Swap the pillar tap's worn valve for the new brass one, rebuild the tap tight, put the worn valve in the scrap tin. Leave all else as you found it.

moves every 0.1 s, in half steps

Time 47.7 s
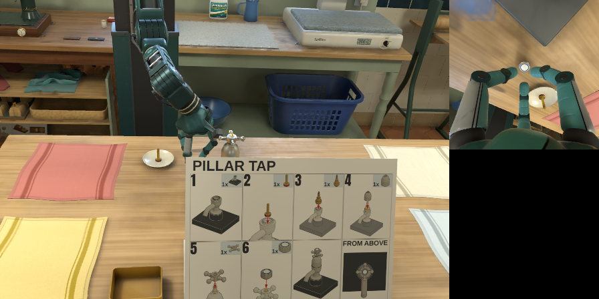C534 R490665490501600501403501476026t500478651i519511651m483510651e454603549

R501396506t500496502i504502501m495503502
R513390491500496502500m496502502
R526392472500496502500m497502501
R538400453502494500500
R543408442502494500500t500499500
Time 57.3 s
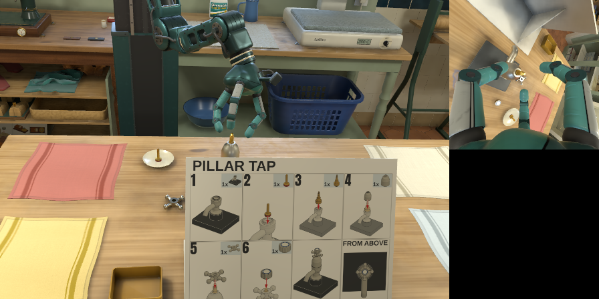C534 R515625462483574434407466486064t500460653i534520652m465520652e469599546

R500504498
hold
hold
hold
R497514494
R497530488498500500500
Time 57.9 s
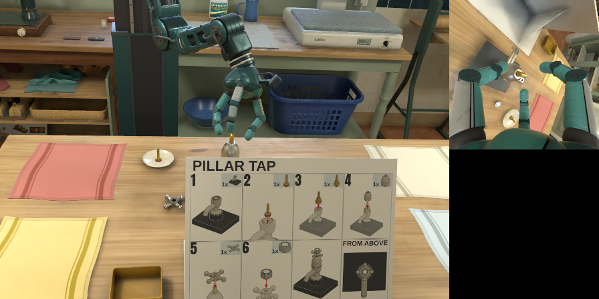C534 R514627461483573434407466486064t500460653i534520652m465520652e469599546

R494544482
R494548482
R497540484
R499528490
R499514494
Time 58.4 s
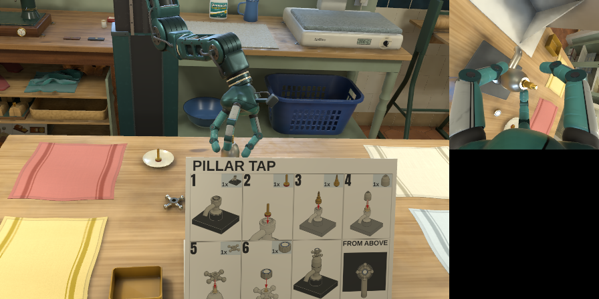C534 R513637457483573434407466486064t500460653i534520652m465520652e468599545

Rt500503500i498499500m502499500
Rt500509500i493496500m507496500
Rt500502500i498499500m502499500
Rt500505499i494496499m506496499
Rt500504500i498499500m502499500
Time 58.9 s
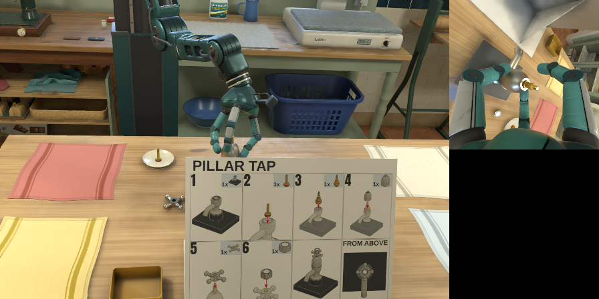C534 R513637457483573434407466486054t500464652i530518652m469518652e467599545

Ri496498500m504498500
Rt500499500i500500501m499500500
Rt500502499i497498499m504498499
Rt500504498i494497498m507496498
Rt500505498
Rt500506499i495497499
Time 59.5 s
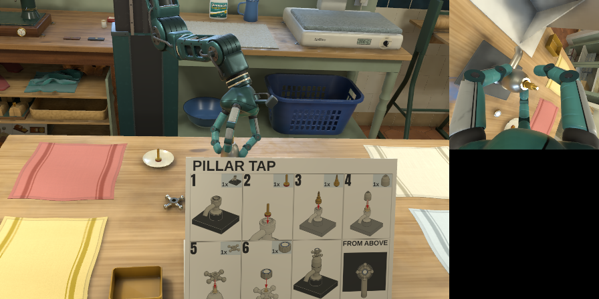C534 R513637457483573434407466486046t500467652i525514651m472516652e467599545

R500496500t500506499
R500480500
R500458500m507496498
R500438500
R500426500
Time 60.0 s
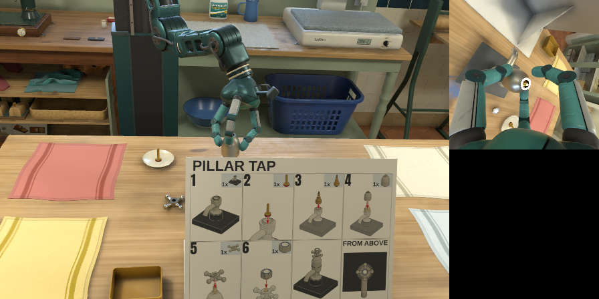C534 R513630457483573434407466486043t500468652i521512650m472516652e468599544

R500420500
R500424502
R508438505
R517462511
R532496519500498500500
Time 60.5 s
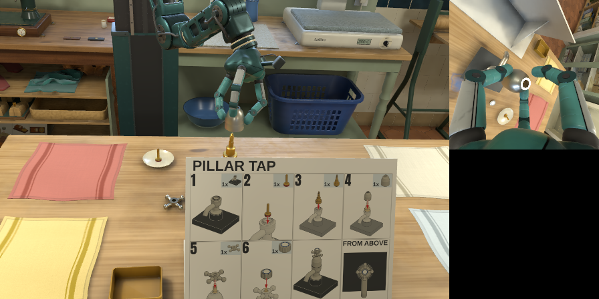C534 R515613458484573434407466486043t500468652i521512650m472516652e472596540

R545532528500494500500
R553562535500492500500
R558580539500492500500
R558588539500494500500
R555592537500494500500
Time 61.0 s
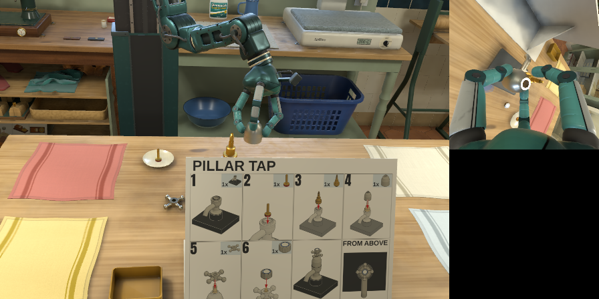C534 R527627466487573433408466481043t500468652i521512650m472516652e474597546

R555592535500492498500
R555592535500492498500
R555592535500492498500
R555590535500492498500
R549584532500494500500
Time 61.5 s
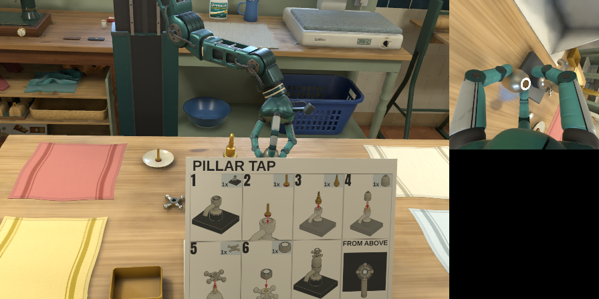C534 R543653476491573432409466476043t500468652i521512650m472516652e479596549

R542574526500494500500
R528558518
R513544509
R504532504
R502524500
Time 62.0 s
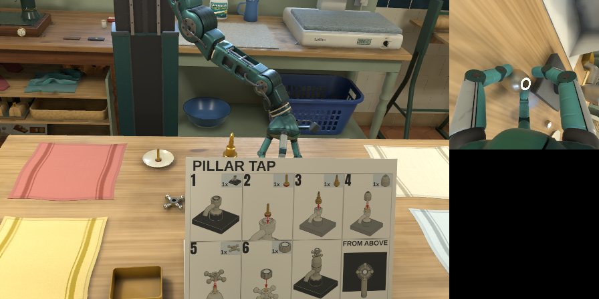C534 R549668479492573432410465474043t500468652i521512650m472516652e488591546

R500514500
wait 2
Rt500504499m505497499
Rt500501500m502499500
Rt500499500m499500500
R500502500500498500500t500499500i501501500m499501500
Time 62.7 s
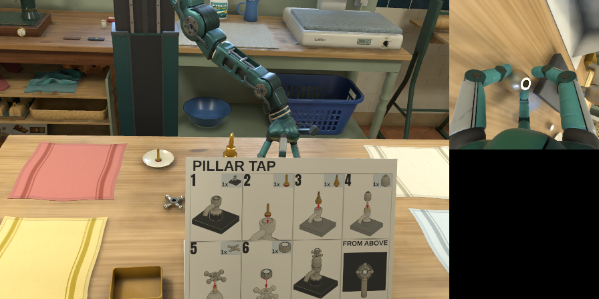C534 R550669479493573432410466473044t500467653i521512650m471517652e489590546

Rt500498500i502501500m498501500
R500498500t500498500i503502500m498501500
R500480504t500494500i508504501m495503500
R501462510t500494500i511506501m495503500
R499444514m497502500
